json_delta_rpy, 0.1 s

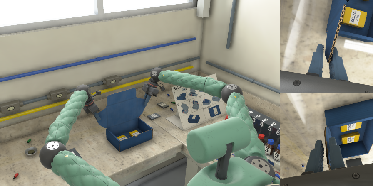R 974 -300 171, -1 47 -89, -100 -1 1, 12. L 973 42 172, -1 -38 -93, -100 0 2, 12. Base. Camera -460 704 1121, 74 -50 -45, -56 -83 1

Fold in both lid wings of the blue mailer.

{"right": {"position": {"x": -1.0, "y": -0.1, "z": 0.8}, "rotation": {"roll": 0.1, "pitch": 0.1, "yaw": 0.0}, "grip": 0.00}, "left": {"position": {"x": -0.7, "y": -0.3, "z": 0.9}, "grip": 0.00}}
